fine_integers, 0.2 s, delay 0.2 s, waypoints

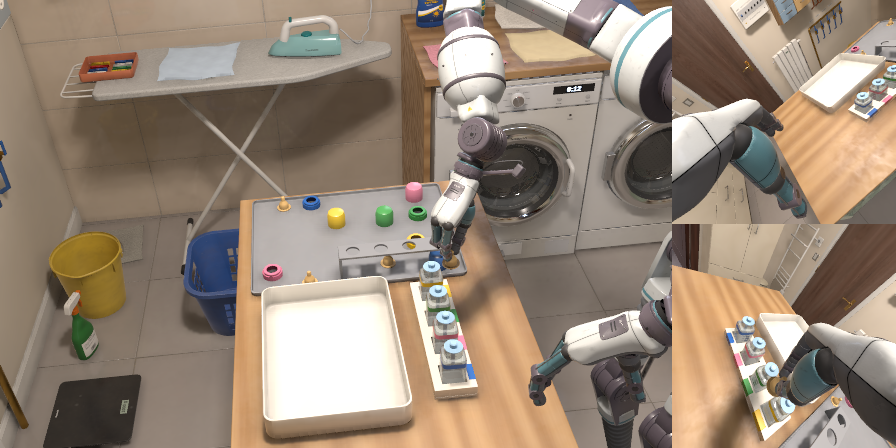R 517 -203 187, 4 1 -100, 92 38 4, 0, tips 22 45 153, 24 72 155, 9 55 83. L 600 354 351, 0 1 -100, -87 50 0, 119, tips 21 14 152, 30 -130 154, 6 -130 154. Base. Camera 1194 942 1268, -27 -75 -60, -92 38 -6
51680,-20252,18716,17375,25904,488,0,2152,4531,15310,2402,7247,15495,865,5478,8349,60047,35437,35099,-15717,27136,53,11900,2140,1354,15193,2991,-12961,15359,579,-13012,15448,0,0,0

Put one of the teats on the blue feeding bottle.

58487,-7269,19191,12807,28421,1082,0,2160,5085,15175,2528,6697,15393,859,5471,8422,59965,35313,35225,-15798,27089,-2,11900,2137,1351,15194,2994,-12958,15361,579,-13009,15449,-14,-3,0
